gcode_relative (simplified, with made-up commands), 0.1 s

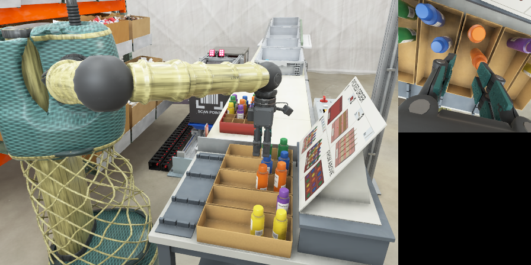R 716 -376 171, 0 1 -100, -27 -96 -1, 42. Base. Camera 522 -1269 631, -1 91 -41, 100 0 -2

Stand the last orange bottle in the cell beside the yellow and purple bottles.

G91 G1 X0.3 Y-9.2 Z-1.6
